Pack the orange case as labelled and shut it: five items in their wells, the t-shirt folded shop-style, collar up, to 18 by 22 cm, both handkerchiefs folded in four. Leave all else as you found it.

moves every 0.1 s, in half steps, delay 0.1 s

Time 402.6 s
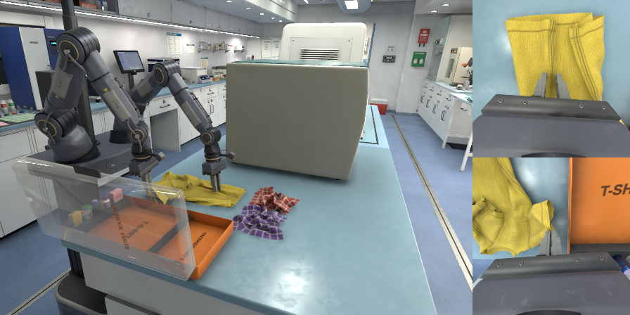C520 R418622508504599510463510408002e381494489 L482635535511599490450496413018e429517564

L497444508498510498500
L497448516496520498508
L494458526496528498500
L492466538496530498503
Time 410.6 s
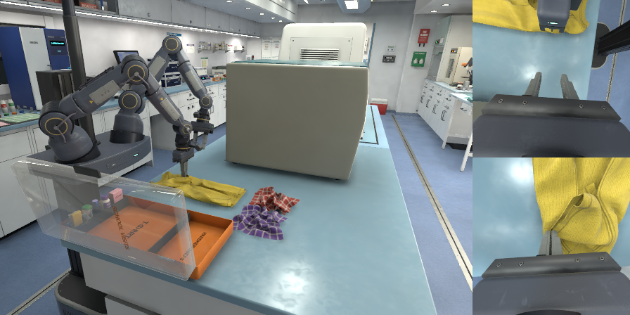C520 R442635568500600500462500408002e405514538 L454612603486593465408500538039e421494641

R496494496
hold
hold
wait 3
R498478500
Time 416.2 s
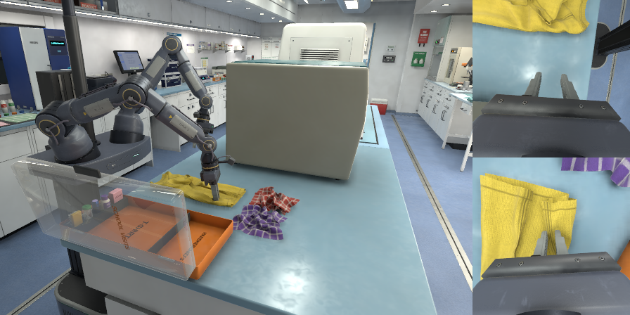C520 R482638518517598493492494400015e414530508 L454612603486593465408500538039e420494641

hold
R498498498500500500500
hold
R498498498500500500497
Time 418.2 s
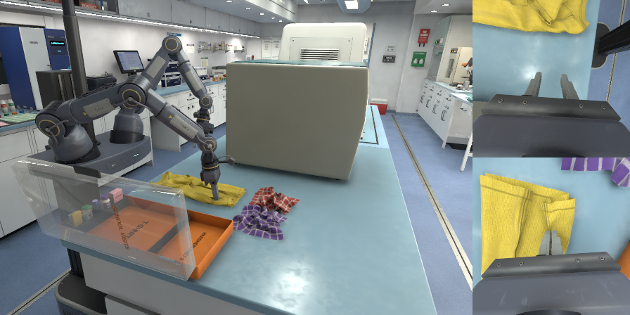C520 R482637518517598493491495401002e414529508 L454612603486593465408500538039e420494641

R508474503502514500500
R511478509502520498500
R513486513504524498500
R515494517504524498500
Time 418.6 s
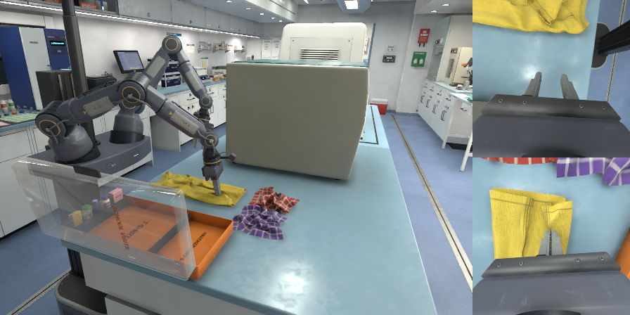C520 R485633520516598493478497402002e414528510 L454612603486593465408500538039e420494641

R517496519504524498500
R515500521504522498500
R513504519504518498500
R509508515502510498500
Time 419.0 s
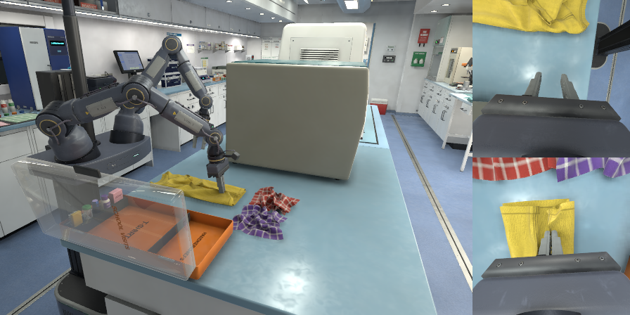C520 R489633524516599494461500408002e415532515 L454612603486593465408500538039e420494641

R505512510
R504510506
R500508504
R500504502
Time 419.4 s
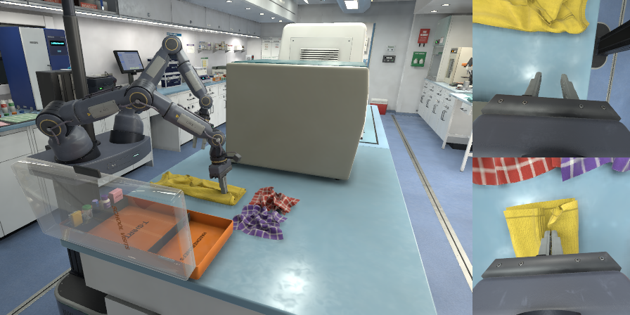C520 R490635526516598493459501409002e416534516 L454612603486593465408500538039e420494641

hold
R498498498
R496498498500502500500
hold
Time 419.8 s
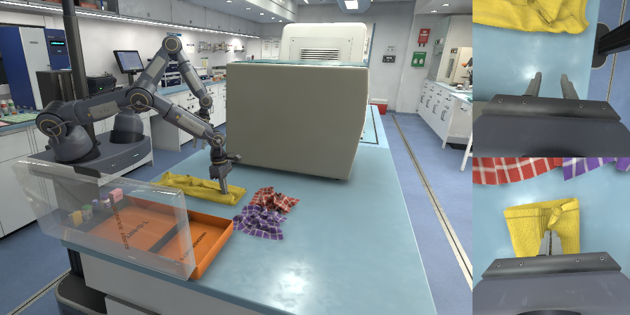C520 R490636526516598493459501409002e416535516 L454612603486593465408500538039e420494641

hold
R496500496
R497502492
R497502490
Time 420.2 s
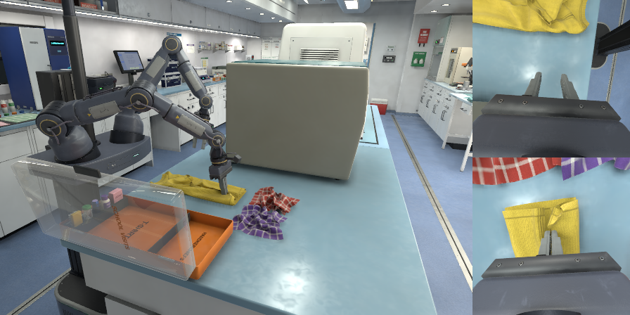C520 R490636526516598493459501409002e416535516 L454612603486593465408500538039e420494641

R495502492500500500514
hold
hold
hold
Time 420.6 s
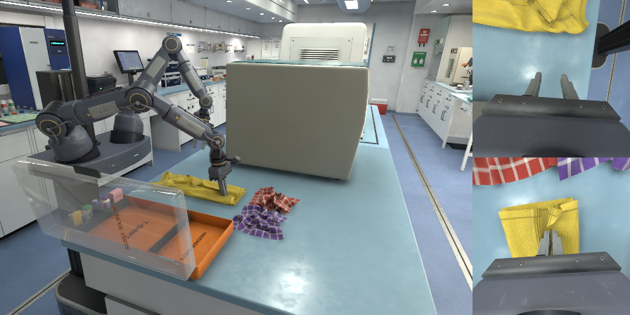C520 R490636525516598493459500409016e416535515 L454612603486593465408500538039e420494641

hold
hold
R498496498
hold
hold
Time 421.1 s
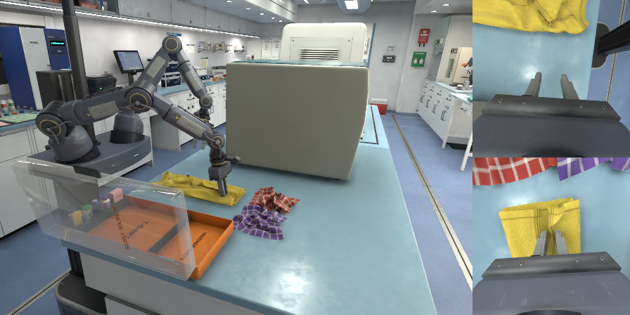C520 R490636525516598493459500409016e416535515 L454612603486593465408500538039e420494641

R498496500
hold
hold
hold
R496476500
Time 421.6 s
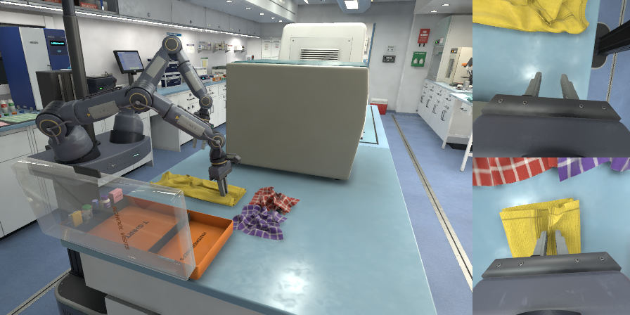C520 R490636525516598493459500409016e416535515 L454612603486593465408500538039e420494641

R494454500502500498504
R488442501504508500500
R480442501504518502508
R468448498506524502500
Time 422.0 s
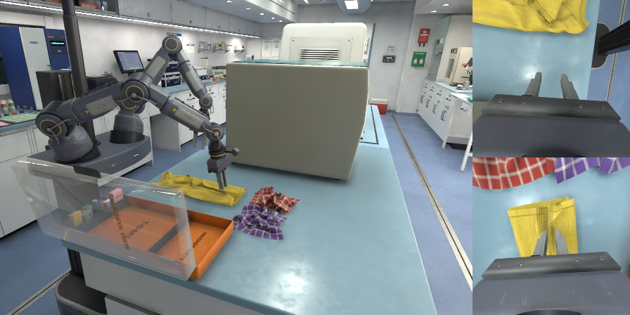C520 R487624525515599494451503413024e413526515 L454612603486593465408500538039e420494641

R458458497508528503507
R448462497508530505500
R440466496508532505504
R434470496508532505500e467448486
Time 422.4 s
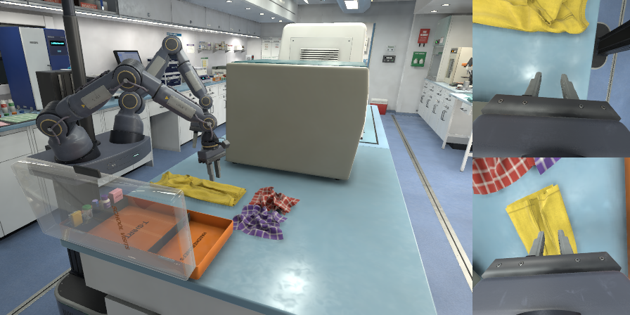C520 R478617524512599497434506425031e407514513 L454612603486593465408500538039e420494641

R428472495508532505503e465448486
R428478495508530505500e463452490
R424480495508532503504e460454491
R426484495506532504500e462460492
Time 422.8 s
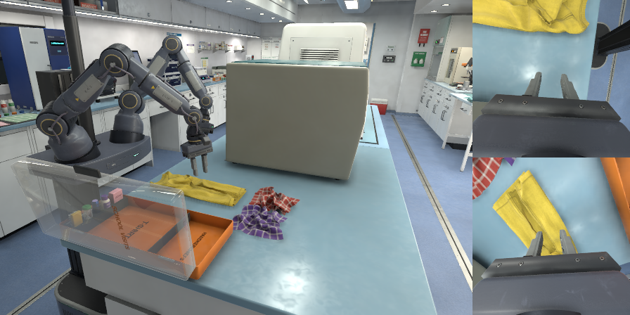C520 R460611524509600500416508446038e398502511 L454612603486593465408500538039e421494641

R428488495508532505500e464464492
R434494498508530505500e468470494
R436496500508530505500
R440496500508530505500
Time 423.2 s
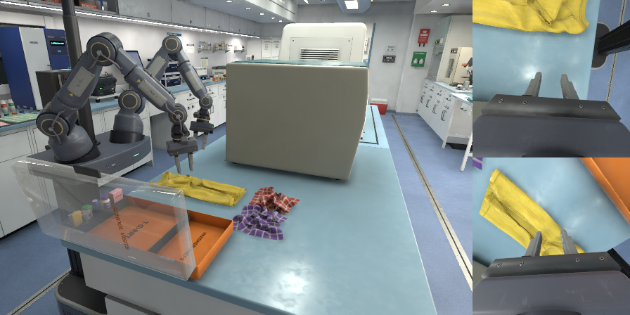C520 R446610523507600504406508467038e390495509 L454612603486593465408500538039e421494641

R444498500508530503503
R444500500508530503500
R444500500508530505500
R444500500508532505500
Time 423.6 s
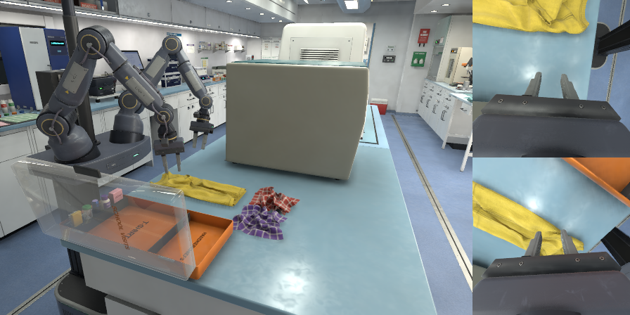C520 R434610524506599509401507491041e384490508 L454612603486593465408500538039e421494641

R444500500506532504500
R446500500506530502500
R444500502508532503500
R446502500508532505500
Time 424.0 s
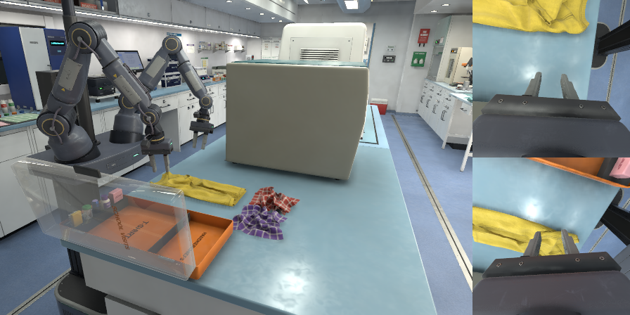C520 R423610524506599512401504515041e379487508 L454612603486593465408500538039e421494641

R446502502508530505500
R452502503508526503500
R460502501506522502500
R470502500504518502500
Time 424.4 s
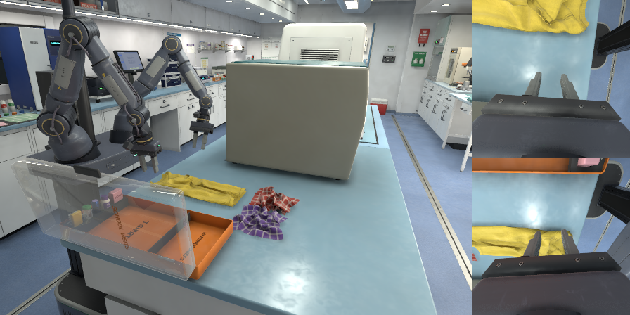C520 R414611525507599516405501532041e374484506 L454612603486593465408500538039e421494641

R478500501502512502500
R486500501
hold
hold
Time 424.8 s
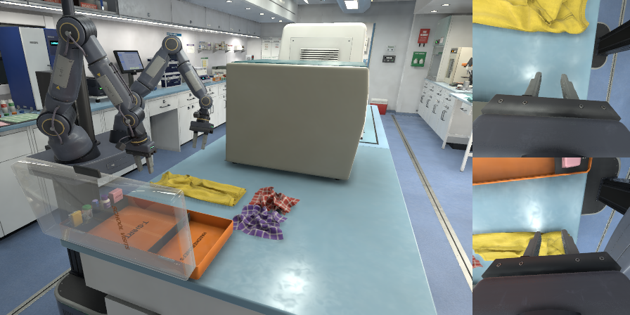C520 R411611525507598516407500537041e373484507 L454612603486593465408500538039e421494641

R497500510 L481498489500500500503
R497500520 L461500477
R494504530 L444502466
R492508538500502500504 L433506460500500498503
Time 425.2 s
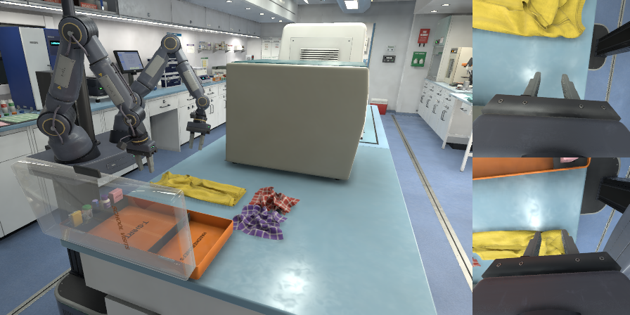C520 R411612529507599516407500537041e374484509 L447613598486593465407500538042e419492640

R493512542 L431508455
R493516544500500500506 L429512455502500500500
R495522544 L431520453
R497530542500500500503 L435528452500500500505
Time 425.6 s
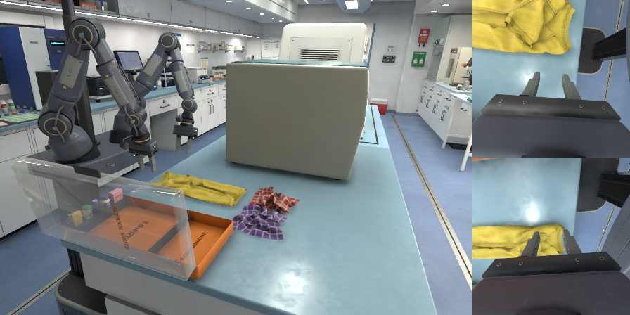C520 R410616538506599516407500538047e379486517 L433616589486593466407500538045e419491636

R499540542 L443536452
R499548540500500500500 L455542455502500500500
R500552530 L466548464
R499550520 L480548475
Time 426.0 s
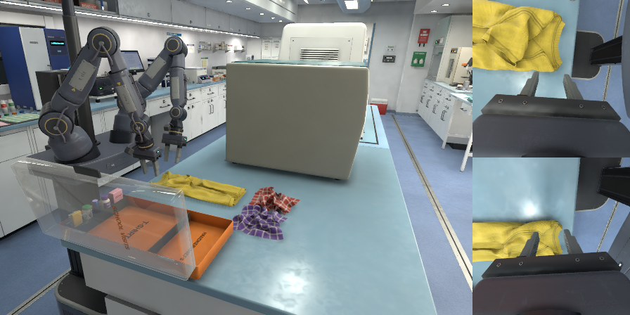C520 R411626547506599515407500538050e389493525 L423626579486593467408500538050e431497626

R499540512 L489540485
R499528508 L493528491
R498514504 L496514496
L498504498
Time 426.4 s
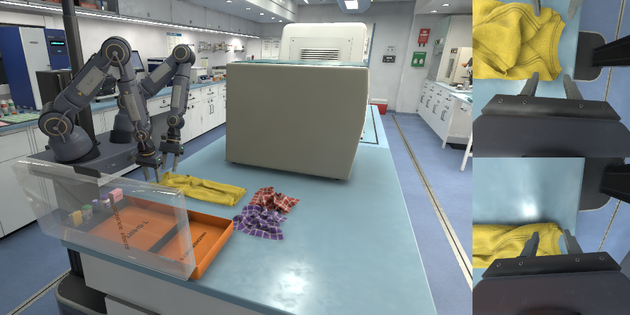C520 R411633549506599515407500538050e395499527 L421632577486593467407500538050e438504622

hold
hold
R498508500498500500500 L496508498
R498518500 L496518494
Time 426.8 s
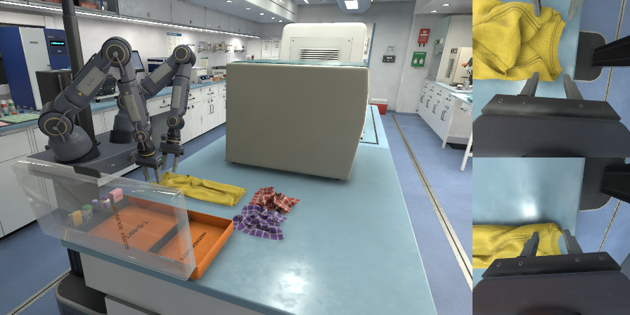C520 R411634549506599515407500538050e395499528 L421633577486593467407500538050e438505622

R500522500 L497522492498500498500
R500522500 L495520492
R498514500 L494512496
hold
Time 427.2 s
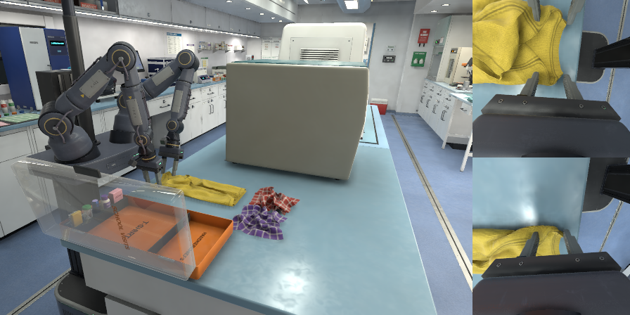C520 R411638549506599514407500538050e399503529 L421637575487593466407501538050e442510620

hold
hold
L498500498
R498502500 L498502498
hold
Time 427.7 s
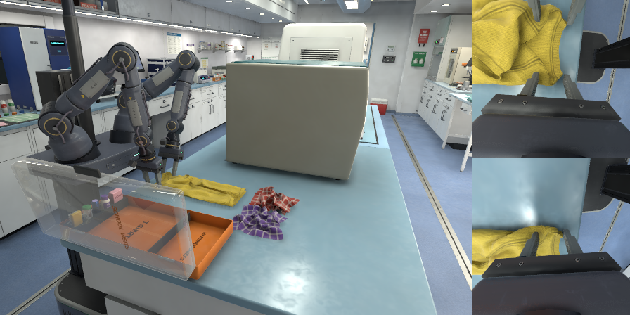C520 R411638549506599514407500538050e399503529 L421638575487593466407501538050e443510620

R498504500 L498502500
L498502498
R498504500 L498502498
L498502498
R498502500500500502493 L498502500500500500493
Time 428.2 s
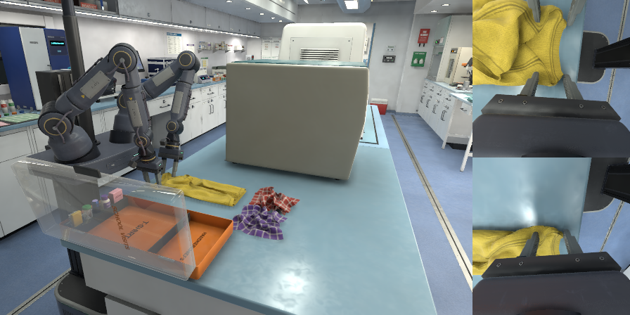C520 R411639549507599514407501538050e399504529 L421638575487593466407501538050e443511620

hold
R498502500500500500500 L496502498
R498504500500500500504 L496502498502500500504
R498504500500500500504 L498502500502500502504
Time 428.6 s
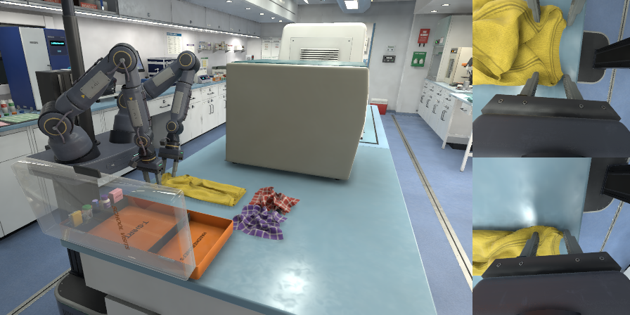C520 R411639549507599514408501538043e399504530 L421638575488593466408501538043e443511619

R496502500 L498502500500500502500
R496502500500500502495 L496502500500500500495
hold
R496504500502500500494
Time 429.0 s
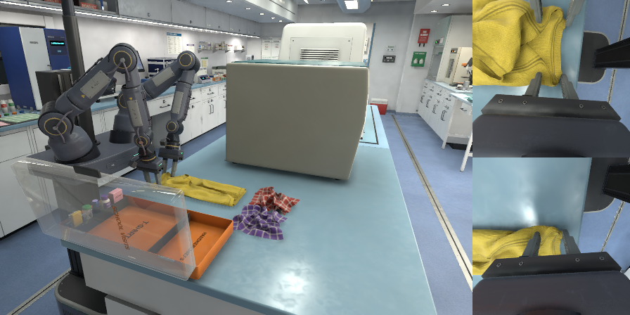C520 R411639549506599514408501538040e399504530 L421638575488593466408501538038e443511619

hold
R494502500500500502494 L496502500500500502494
R496504500
R496504500500500502494 L498504500502500502494
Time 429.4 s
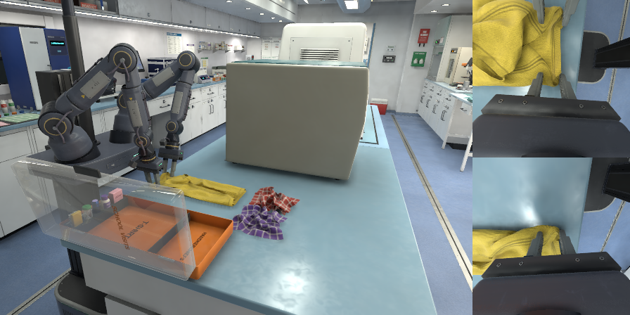C520 R411639549507599514408501538032e399504530 L421638575487593466408501538032e443511620

hold
R494504500502500502494 L496502500500500500494
hold
R494504500500500500495 L496502500500500502495
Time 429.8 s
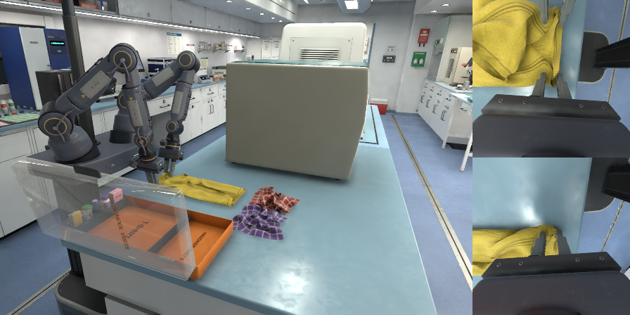C520 R411639549506599514408501538021e399504529 L421638575487593466408501538021e443511620

hold
R494504500500500502493 L496504500502500500493
hold
R496504498500500502497 L496502500500500502497
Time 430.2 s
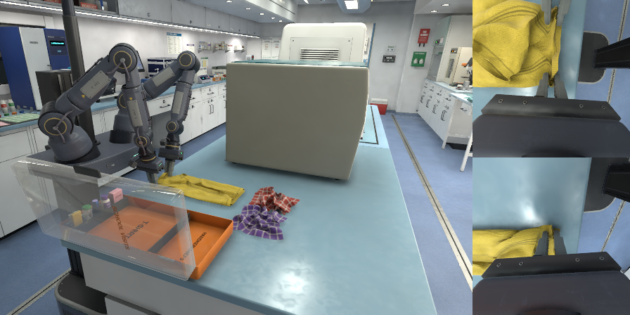C520 R411639549507599514408501538010e399504530 L421638575487593467408501538010e443511619

hold
hold
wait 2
R496502500
hold
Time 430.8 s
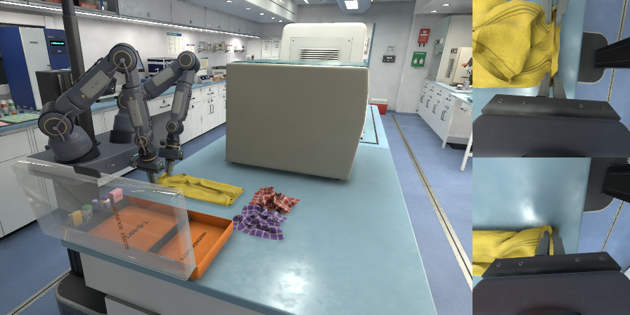C520 R411639549506599514408500539007e399503530 L420638575486593466408501538006e443511620

R496504500
hold
L498504500
hold
hold
L498502500
hold
hold
L498504500
hold
hold
hold
L498502500
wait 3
L498504500
hold
hold
L498502500
hold
L498504500
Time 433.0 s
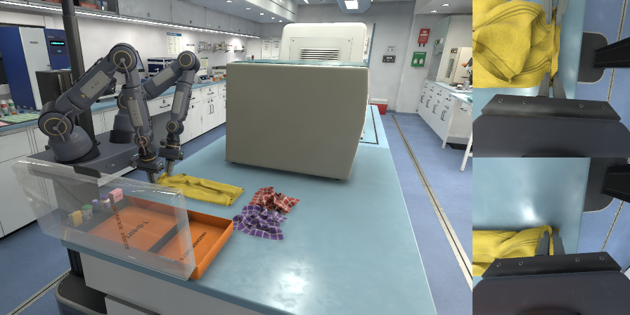C520 R411639549506599514408500539007e399504530 L420638575486593466408501538006e443511620

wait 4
L498502500
hold
hold
L498504500
hold
hold
L498502500
hold
hold
L498504500
hold
hold
hold
L498502500
hold
hold
hold
L498504500
hold
hold
L498502500
hold
hold
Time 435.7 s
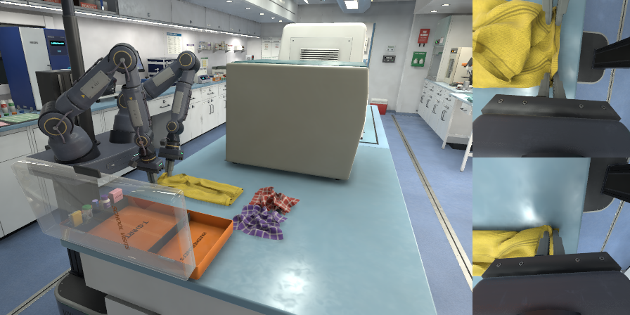C520 R411639549506599514408500539007e399504530 L420638575486593466408500538006e443511620

R506484494502498500500 L506482496502498500500
R517462491 L516460493
R529442484 L531440486
R541428481 L543428481502500500495
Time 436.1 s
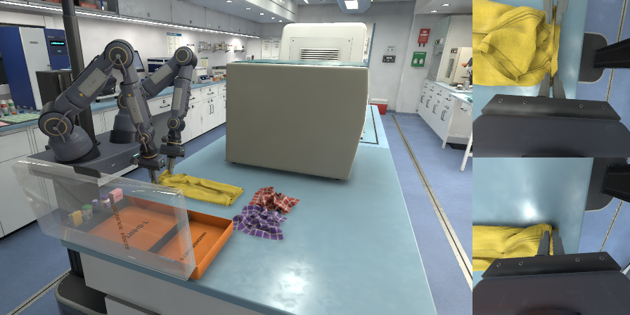C520 R415632547506599515407500538006e394498527 L424631573487593467407500538005e437503620

R552424475 L552424477
R558428474 L558428476
R564440472 L564440474
R572446469 L572446471
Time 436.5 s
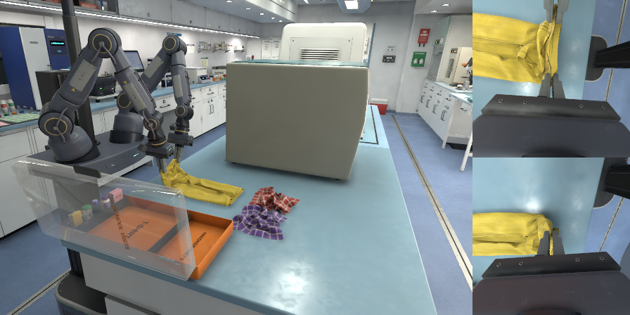C520 R428616542506599515407500538006e386491523 L437616568487594468407500538004e426492621

R576456467 L576456467
R578466467 L578466465
R580476465e530524476 L582474465e520514473
R582484465e536530474 L582484465
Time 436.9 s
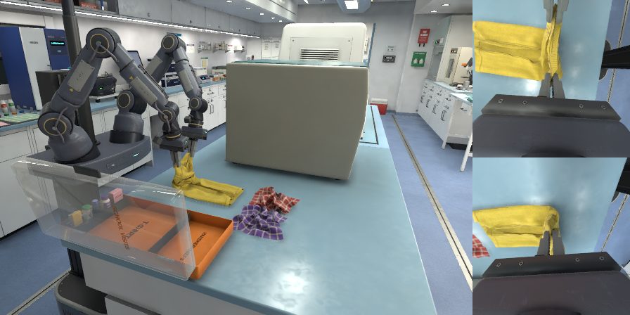C520 R445608534506599514407500538006e389493518 L455608561486594468407499538004e428494617

R583496463e543540483 L583496463
R582508465e549548487 L584506465
R580518465e553556487 L584516465
R578524467e553562489 L582524465
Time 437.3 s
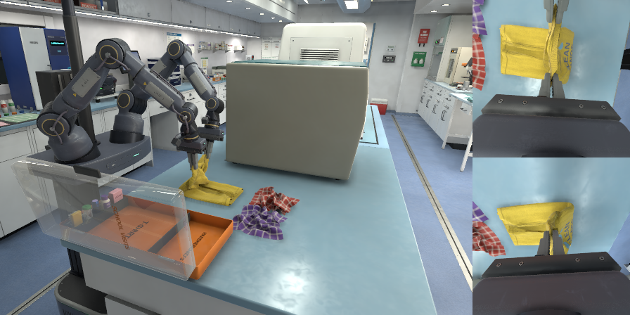C520 R464610526505599514407499538006e399503515 L474609553486594468407499538004e436502610

R574534469e553572489 L576534467
R572542469e553580489 L574542469
R560544472e545576489 L562546474
R547542479e537568490 L547542479
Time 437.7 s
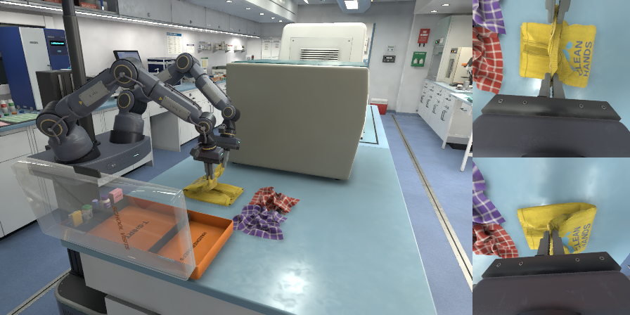C520 R479618520505599515407499538006e409518513 L490618547486594468407499538004e446516602

R533534484500500498500e526556494 L533534486
R521524489 L523524489
R508512495 L510512495
L500502498
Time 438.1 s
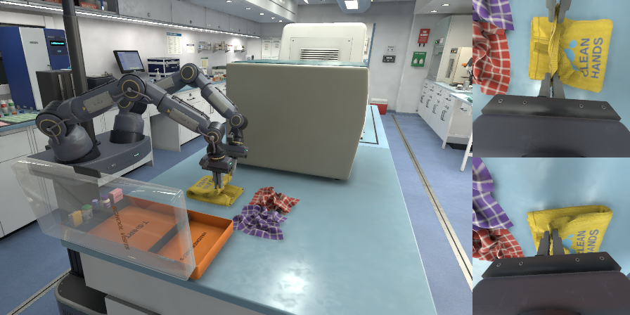C520 R485624518505599515407500538006e413527512 L496623544486594468407499538004e449524599

R498498500
hold
hold
R500498498502500504500 L500496500502500502500
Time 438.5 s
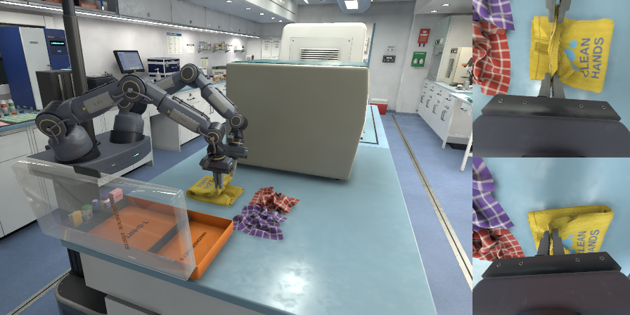C520 R485624518506599515407500538006e413527512 L496623544486594467407500538004e449524599

R502496498504498506500 L502496498502502506500
R504494496505498510500 L506494496503504510500
R504494494505498512500 L508494497505506512500
R506492494505498514500 L508494497505506512500
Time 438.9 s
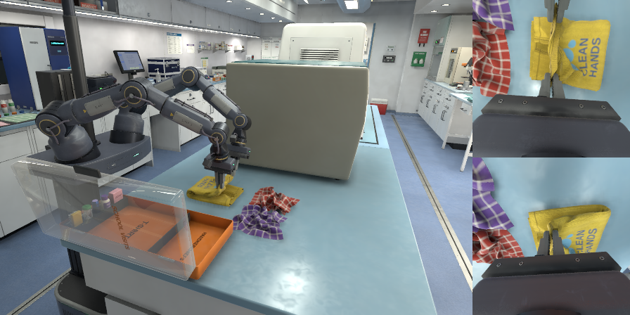C520 R487623517497598518407490536006e416533511 L498622544478593471409491541004e451529597

R506492494505498514500 L506492498503506512500
R502494496505498510500 L504492498503504510500
R498496498504498506500 L500496500502502506500
L498498500502502502500
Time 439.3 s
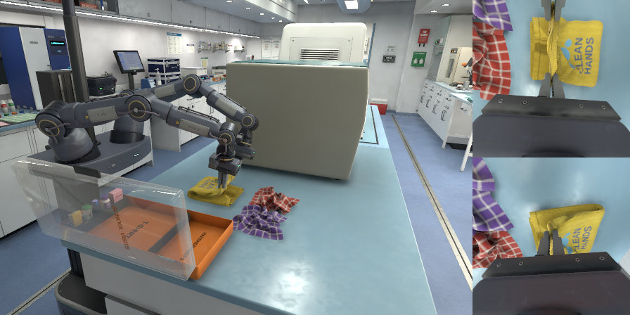C520 R488622516490597521408483534006e418544510 L499622543471592473411485543004e452535594

hold
L496498500
hold
hold
hold
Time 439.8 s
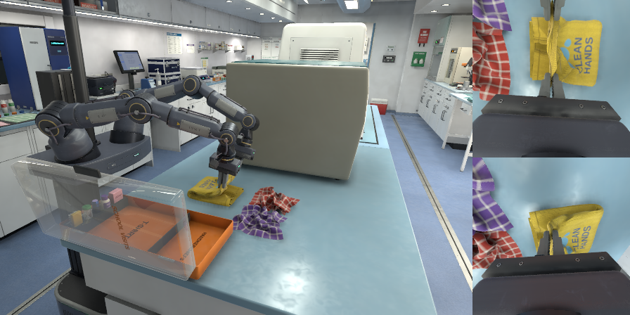C520 R488622516490597521408483534006e418544510 L499622543471592474411484543004e452536593

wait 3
R494496500500502500540 L498498500500500500540
R494496500498502500540 L498498500500500502540
R494496500498500500540 L496498500500500502540
R496498502500500500540 L496500502500500500540
R496498502500500500540 L498498500500500500540
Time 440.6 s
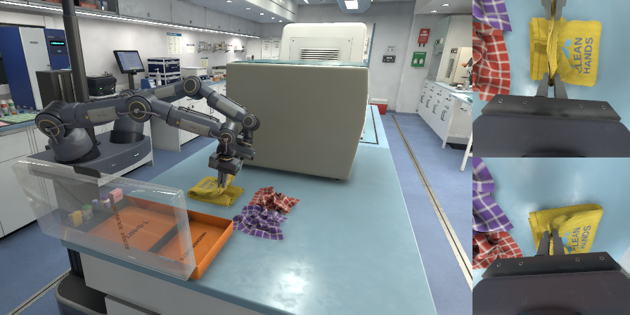C520 R487622516490597520408483535020e418543510 L499622543470592474411484543024e452536593

R496500500500500500533 L498498500500500500528
hold
hold
hold
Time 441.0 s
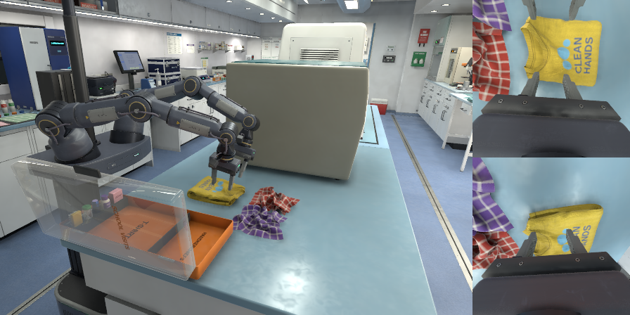C520 R488622516490597520408483535060e418543510 L499622543470592474411484543060e452537593

hold
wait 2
R488494499500492496500 L498494500500506496500
R478490501498486494497 L500490500501514492497
R470484500497478490500 L500486498499520490500
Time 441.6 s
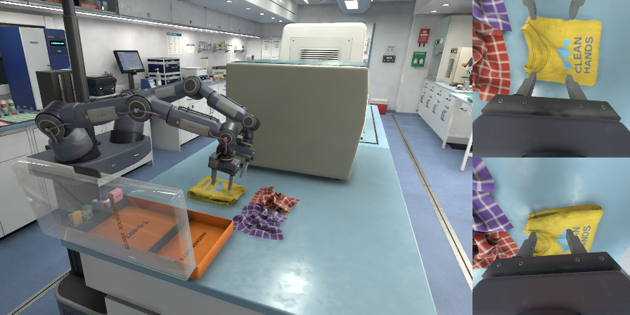C520 R486622516491597520406484532060e417538510 L499621543471592475412485546060e452536593

R464484498495472488500 L500486496499524488500
R464484498495470488500 L500486494499526486500
R464486500495470488495 L499486492499528486497
R466488502495470488500 L499488490499528486500
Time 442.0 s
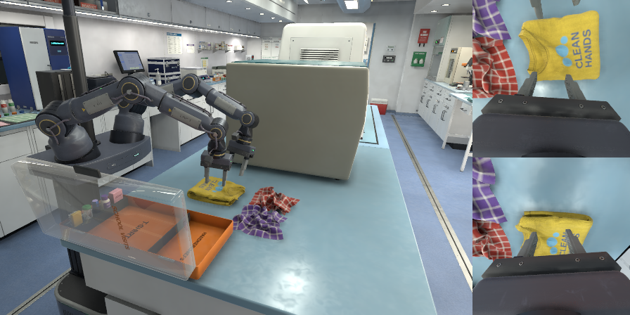C520 R479619516495599515401494512054e411523510 L500619542475595479421493561054e451533592

R468490502497470490500 L497492488499526488500
R470492502497470490500 L497492486499526488500
R472492502495470488496 L497492486499526486497
R472492504495470488500 L495492486499526486500
